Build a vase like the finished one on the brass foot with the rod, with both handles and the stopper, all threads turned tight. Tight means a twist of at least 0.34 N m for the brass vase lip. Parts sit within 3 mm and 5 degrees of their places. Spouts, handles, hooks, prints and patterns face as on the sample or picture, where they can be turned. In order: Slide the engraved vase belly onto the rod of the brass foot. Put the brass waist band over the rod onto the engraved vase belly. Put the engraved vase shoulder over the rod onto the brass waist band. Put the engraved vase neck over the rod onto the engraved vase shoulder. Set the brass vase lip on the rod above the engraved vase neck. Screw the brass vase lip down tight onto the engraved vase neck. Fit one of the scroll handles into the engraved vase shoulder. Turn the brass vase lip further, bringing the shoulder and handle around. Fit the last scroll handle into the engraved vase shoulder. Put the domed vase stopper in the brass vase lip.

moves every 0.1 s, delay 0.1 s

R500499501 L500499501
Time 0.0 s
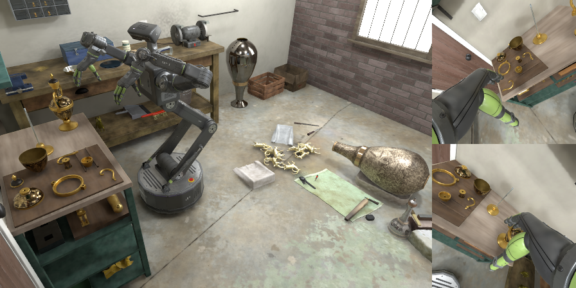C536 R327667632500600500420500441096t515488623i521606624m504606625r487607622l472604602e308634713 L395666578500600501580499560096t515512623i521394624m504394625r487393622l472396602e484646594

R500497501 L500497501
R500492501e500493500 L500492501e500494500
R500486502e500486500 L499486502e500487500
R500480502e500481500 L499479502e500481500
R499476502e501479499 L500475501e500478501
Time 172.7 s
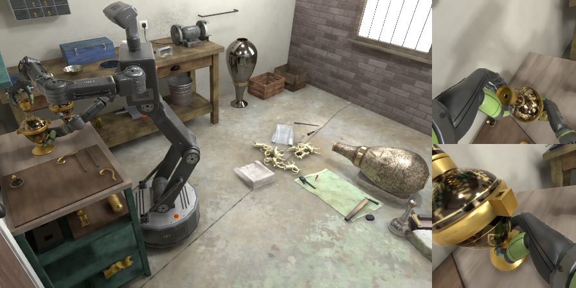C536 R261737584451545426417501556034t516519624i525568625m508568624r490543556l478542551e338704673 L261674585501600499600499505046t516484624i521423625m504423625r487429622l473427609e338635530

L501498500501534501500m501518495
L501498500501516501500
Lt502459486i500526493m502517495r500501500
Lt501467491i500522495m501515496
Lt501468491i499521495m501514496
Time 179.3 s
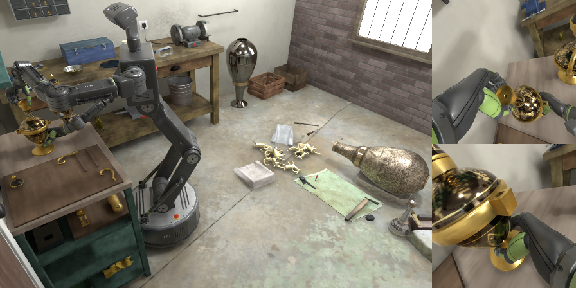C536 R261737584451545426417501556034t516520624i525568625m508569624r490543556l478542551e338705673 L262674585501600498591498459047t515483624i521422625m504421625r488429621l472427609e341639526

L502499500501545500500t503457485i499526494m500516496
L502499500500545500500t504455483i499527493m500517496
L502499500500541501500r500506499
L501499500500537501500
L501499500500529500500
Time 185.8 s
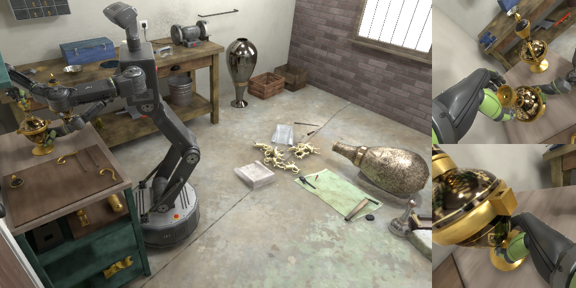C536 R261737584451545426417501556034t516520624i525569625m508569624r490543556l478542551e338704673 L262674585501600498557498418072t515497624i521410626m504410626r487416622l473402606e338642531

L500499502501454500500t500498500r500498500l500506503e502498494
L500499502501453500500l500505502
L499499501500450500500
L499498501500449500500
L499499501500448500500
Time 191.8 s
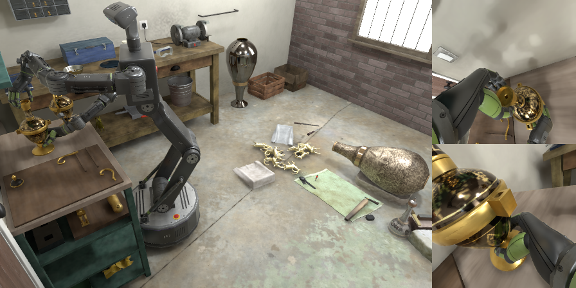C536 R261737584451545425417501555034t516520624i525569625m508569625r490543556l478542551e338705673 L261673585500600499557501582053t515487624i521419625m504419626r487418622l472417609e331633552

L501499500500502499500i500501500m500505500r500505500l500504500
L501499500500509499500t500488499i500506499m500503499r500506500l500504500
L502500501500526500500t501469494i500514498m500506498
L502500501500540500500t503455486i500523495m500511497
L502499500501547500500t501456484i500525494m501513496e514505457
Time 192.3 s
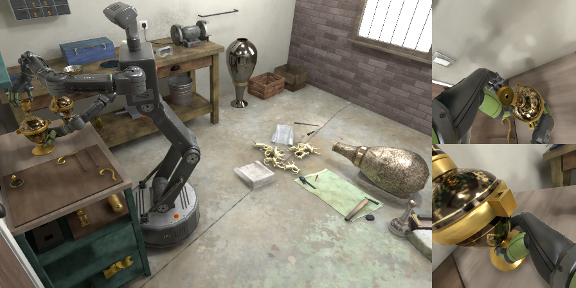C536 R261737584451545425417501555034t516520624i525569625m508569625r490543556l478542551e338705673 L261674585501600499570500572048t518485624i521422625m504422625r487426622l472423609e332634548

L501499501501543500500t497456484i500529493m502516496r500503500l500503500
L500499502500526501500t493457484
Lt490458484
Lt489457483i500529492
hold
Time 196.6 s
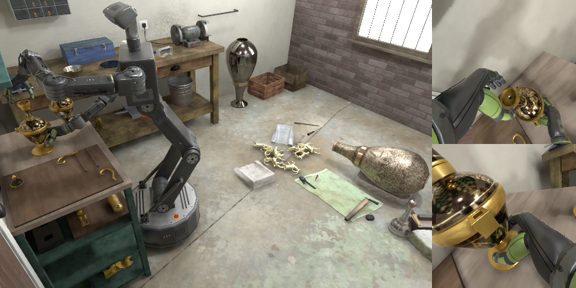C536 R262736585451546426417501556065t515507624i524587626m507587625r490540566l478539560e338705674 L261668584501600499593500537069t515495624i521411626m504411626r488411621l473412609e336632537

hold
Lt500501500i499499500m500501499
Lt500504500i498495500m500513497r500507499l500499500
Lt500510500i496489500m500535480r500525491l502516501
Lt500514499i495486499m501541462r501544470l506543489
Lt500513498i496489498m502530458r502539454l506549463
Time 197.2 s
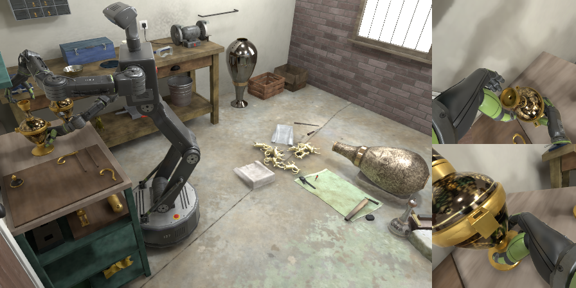C536 R262736585451546426417501556065t515507624i524587626m507587625r490540566l478539560e338705674 L261668584501600499593500537067t515502625i518403626m504437614r488429616l474422611e336632537

Lr502522456l503530451
Lr501506478l501508466
Lm500501494l499497486
Lm500500495r500500498l501499497
Lr500500498l501500498
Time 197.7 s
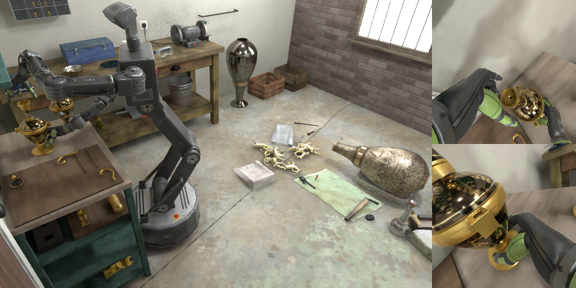C536 R262736585451546426417501556065t515507624i524587626m507587625r490540566l478539560e338705674 L261668584501600499593500537071t515512623i515394624m506457577r490461570l478462563e336632537

Lr500500498l501500498
Lr500500498
hold
Ll500500499
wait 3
Lr500499499
hold
R503498502 L503500498500501500500t501486502i500507502
R507497509 L507503492500503500500t501483499i500511502
R511497516e502501518 L513507483500506500500t500484496i500512501
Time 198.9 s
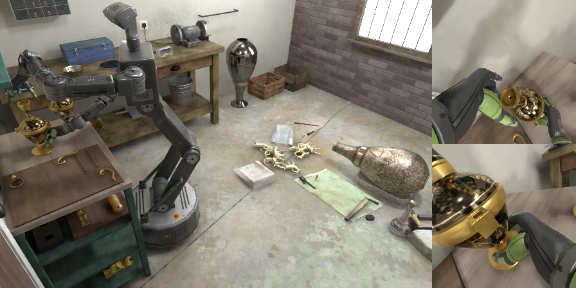C536 R262736585451546426417501556065t515507624i524587626m507587625r490540566l478539560e338705675 L261668584501600499593500536068t515510623i515396624m506457574r490460566l479461560e336632536

R514497519e503500522 L520510473500509500500t500488489i500512495
R514496519 L525514468500511500500t501488485i500510491
R514495519 L528518467500512500500t501488488i501513483
R514493519 L531522470500512500500t501487492i501511486
R514492521 L532524474500513500500t501488497i501510492
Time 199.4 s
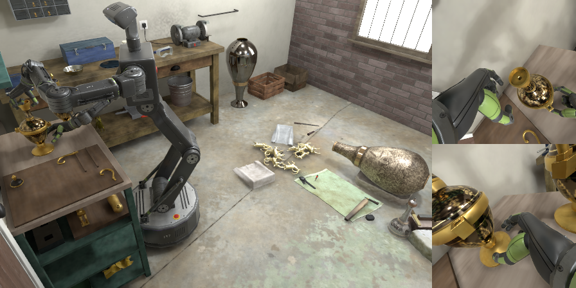C536 R269734594451546426417501556065t515507624i524587626m507587625r490540566l478539560e341706686 L271675570500600499598500520032t516484609i516418616m506457574r490460566l479461560e346638518

R514490522 L533525478500513499500t501490499i501510498
R515489522e505496524 L534526480500512499500t500497500i501511500e536511471
R513490520e504495521 L535527481501512500500t500497500i500505500
R508494511e502497512 L535528483501512500500t500501500
L535528484500513500500t500498498i501508497m500500499r500500499l500499499
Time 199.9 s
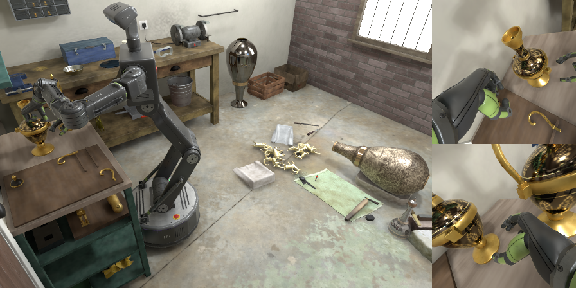C536 R276730606451546426417501556065t515507624i524587626m507587625r490540566l478539560e345704699 L289690558500600499600500497012t517472607i517434608m506457574r490460566l479461560e366645500

L534528484500513499500t500499500i500503500m500499500r500500501l500499500
L535528484500512499500t500495498i501507497m500499499r500500499l500500499
L536527485500512500500t500500501i499498501m500500501r500501500l501500500
L537526486500512500500i500498501m500500501r500501500
L538526487500512500500r500500501l500500501
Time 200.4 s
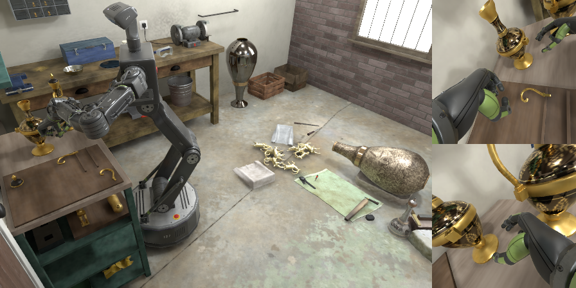C536 R277730606451546426417501556065t515507624i524587626m507587625r490540566l478539560e345704699 L307705549501600499597499474006t517469605i518439606m506456573r490460565l479461559e388650491

L538525487500512500500
L540524487500513500500
L540522489500513500500
L542521490500512499500
L543519490500512499500
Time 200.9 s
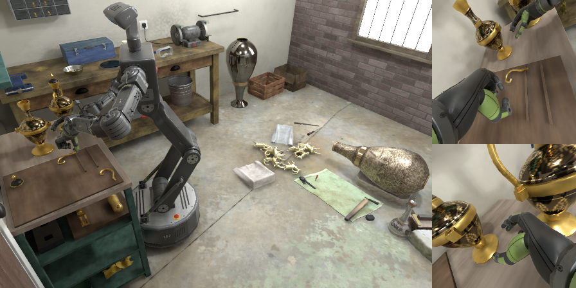C536 R277729606451546426417501556065t515507624i524587626m507587625r490540566l478539560e345704699 L328719541500600500588499452010t517471607i518436608m506457574r490460566l478461560e409648488

L543517491500513500500
L543518492500513500500
L542522492500513500500
L537524493500512500500
L527525495500509500500
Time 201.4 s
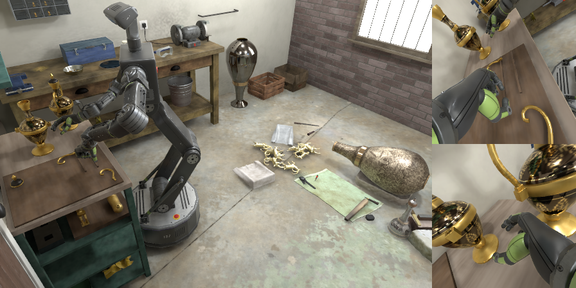C536 R277729606451546426417501556065t515507624i524587626m507587625r490540566l478539560e345704699 L351730536501600500574500433010t517471607i518436608m506457574r490460566l478461560e425642489

L516522498499506500500
L507513499
hold
hold
hold
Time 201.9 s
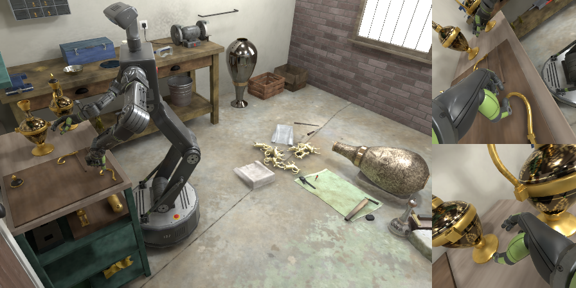C536 R276729606451546426417501556065t515507624i524587626m507587625r490540566l478539560e345704699 L359739534501600500568499427010t517471607i518436608m506457574r490460566l478461560e426642489

hold
R501499502
R500499502 L499499502
R500499502
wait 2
L501503502500501500500
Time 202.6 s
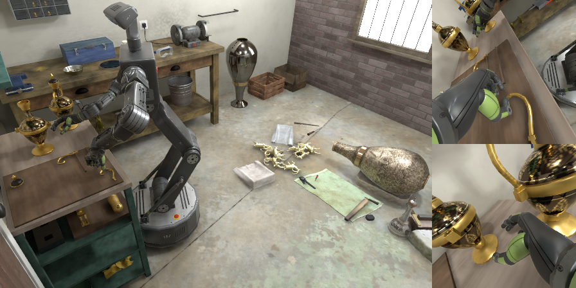C536 R276729606451546426417501556065t515507624i524587626m507587625r490540566l478539560e345704700 L359739535501600500568499427010t517471607i518436608m506457574r490460566l478461560e425642489

L501507503
L500509503
L500509502
L500508501
L501507501
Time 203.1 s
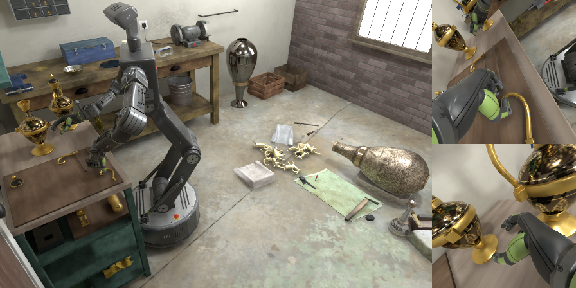C536 R276729606451546426417501556065t515507624i524587626m507587625r490540566l478539560e345704700 L359743535501600500567499426010t517471607i518436608m506457574r490460566l478461560e423644489

L501507501
L501507501
hold
hold
L501501501500500500500t500499500
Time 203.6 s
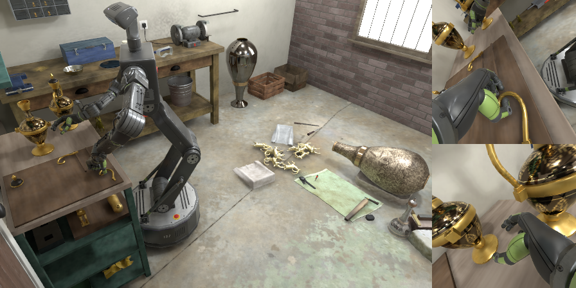C536 R277729606451546426417501556065t515507624i524587626m507587625r490540566l478539560e345704700 L359746535501600500567500426010t517471607i518436607m506457574r490460566l478461560e421646489

Lt500495500i500504501
hold
Li500504501
Lt500497500i500505500
hold
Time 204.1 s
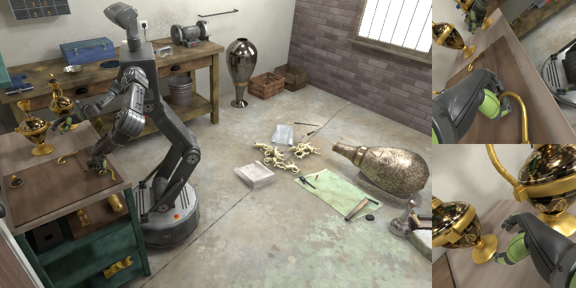C536 R276729606451546426417501556065t515507624i524587626m507587625r490540566l478539560e345704700 L359746536500600500567500426004t517467607i518440608m506457574r490460566l478461560e421646489

Lt500502500i500505500
Lt500504500i500504501
Lt500498498i500503498r500500499
Lt501487493i502510493m500500498r500500497l501500498
Lt503478487i504517487m500500497l501500497
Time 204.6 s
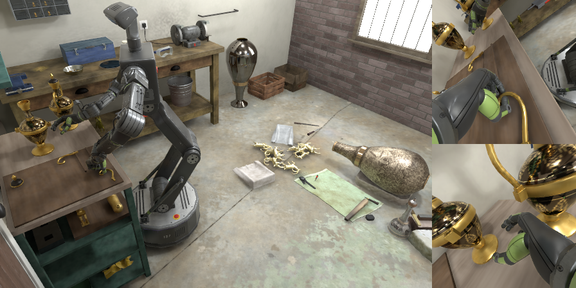C536 R276729606451546426417501556065t515507624i524587626m507587625r490540566l478539560e345704700 L359746535501600500567500426001t517466606i519445607m506457574r490460566l478461560e421646489

Lt503478487i504519487m500500497r500500497
Li505520486m500500497r500500497l501500497
L501497501m500500497r500500497
L502493501m500500497r500500497l500500498
L501486501i505520485m500500497r500500497l500500498
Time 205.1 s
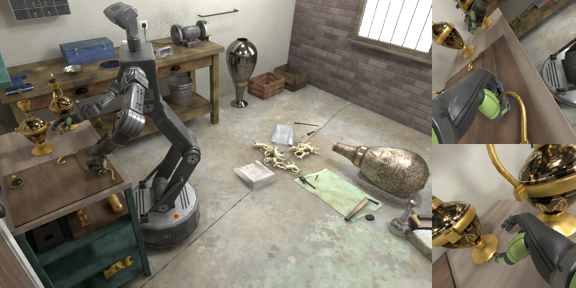C536 R276729606451546426417501556065t515507624i524587626m507587625r490540566l478539560e345704700 L359746535501600500567500426000t518463605i519445607m506456569r490460561l479461555e421646489

L500480501
L500482501t503479486m500500497r500499497l500499498
L500490501
Lm500500497l500499498
hold
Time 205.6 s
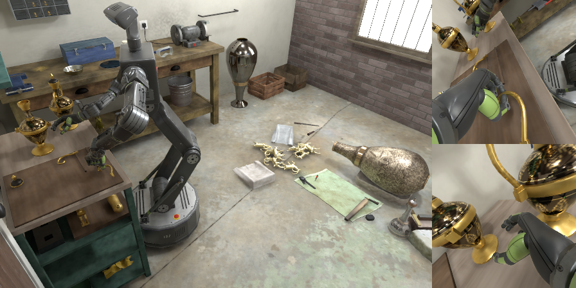C536 R276729606451546426417501556065t515507624i524587626m507587625r490540566l478539560e345704700 L359740535501600500567500426000t518463605i519445607m506456565r490459557l479460552e425643489

Lt503480486m500499498r500499499l500499499
hold
R502499501 L500497502
R510500496502497499500 L497491504502500501500i505521484m500499500r499498499l500499499
R520500490504494498500 L492485506504501504500
R531501484507491497500 L482484512508501507500
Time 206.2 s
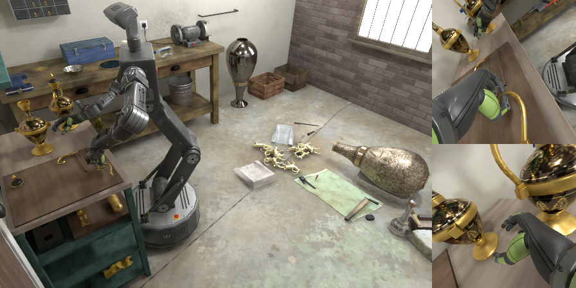C536 R279730605453548426415500553065t515507624i524587626m507587625r490540566l478539560e345704700 L358738536500600502567502426000t518463605i519445607m506455563r490458556l478458551e425643489

R541501478510489497500e499501494 L472486518511502509500
R544496477511488498500e496500491 L467487521512502509500
R540488478511487498500 L466487521512502509500
R525472486511487498500 L467486521513502510500
R510456495511487498500e472482498 L468485521513502510500
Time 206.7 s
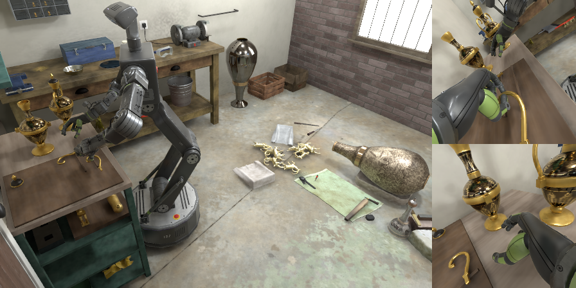C536 R300727594472563428406497534065t515507624i524587626m507587625r490540566l478539560e344705696 L341730546484596523562528427000t518463605i519445607m506455563r490457556l478458551e418647488

R495448504511486499500e463471503 L468482521513502510500
R486448508511486500500e462465506 L468480520513502510500
R480448511512487501500e464461508 L469478519513502510500
R479450512511487501500e468459508 L471477518513502509500
R478451512511486502500e472457509 L472476517513502509500
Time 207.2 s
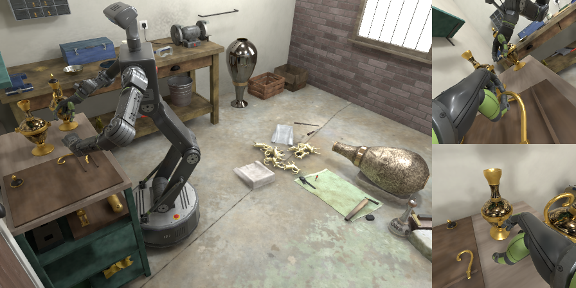C536 R295702596488578439401492509065t515507624i524587626m507587625r490540566l478539560e327690698 L323720558470583547552556435000t518463605i519445607m506455563r490457556l478458551e410658490

R477452513511486502500e476457509 L472475517513502509500
R475452513511487503500e480457507 L472474517513502509500
R474453512511487504500e483459505 L472474518514502509500e486538518
R473456511510487504500 L473474518514502509500e485541522
R471456511510487504500 L474474519514502508500e483542527
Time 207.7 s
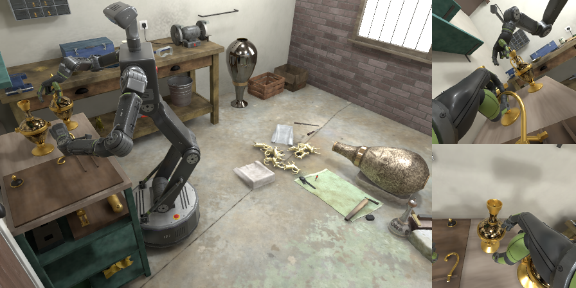C536 R282677603497589454402487482065t515507624i524587626m507587625r490540566l478539560e315667702 L307707567460563567539578451000t518463605i519445607m506455563r490457556l478458551e403675496

R469459511510487505500 L474473520513501508500e481540531
R466461510510487507500 L475473520513501509500e478538535
R461466508510487507500 L476473521514502509500e476536540
R459472506509488507500 L477472521514502508500e474532543
R462478504507489507500 L477472521513502508500e472529547
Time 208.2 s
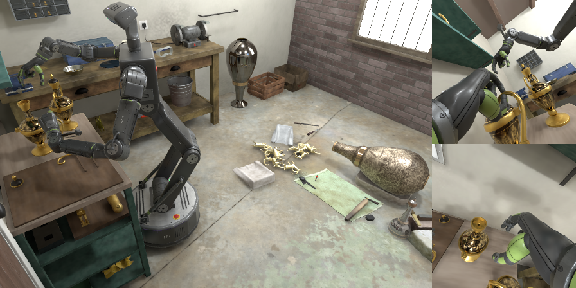C536 R262658608496596471411484457065t515507624i524587626m507587625r490540566l478539560e309650700 L293692578455537581524593472000t518463605i519445607m506455563r490457556l478458551e393696513

R469483504506491506500 L477473522513502508500e470524551
R483489502503495504500 L477474523514502508500e468517554
R496495501501498502500 L477476524514502507500e467508549
L476484523512501506500e467500539
R502499501 L478491520509501505500
